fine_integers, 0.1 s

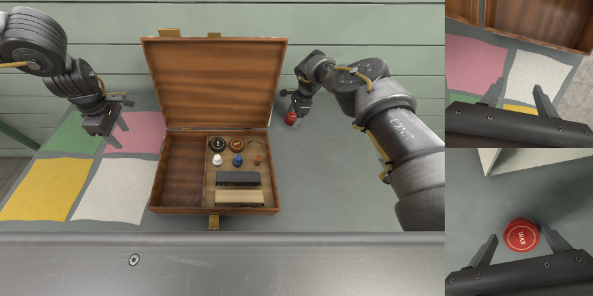R 683 -339 31, 0 0 -100, 100 -1 0, 87. L 441 324 204, 0 0 -100, -100 1 0, 58. Base. Head 0 57. Camera 120 0 634, 54 0 -84, 0 -100 0
68264,-33908,3081,-22275,-22142,-45,8675,44113,32420,20378,-22110,22286,8,5830,0,0,0,6,9988

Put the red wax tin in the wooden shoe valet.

68296,-33900,3143,-22281,-22141,-41,4674,44125,32427,20367,-22111,22287,9,5830,6,0,-1,6,9982
